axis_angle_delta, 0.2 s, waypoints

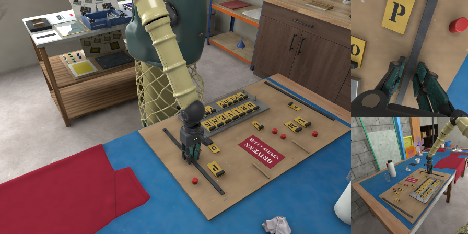R 616 -609 27, 0 0 -100, -28 -96 0, 27. Base. Camera 1056 -1213 845, -50 58 -64, 76 65 0

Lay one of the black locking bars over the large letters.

position: 0.0 0.0 -0.2; rotation: -0.03 -0.10 0.99 0.5; gripper: 0.0
base: 0.0 0.0 0.0
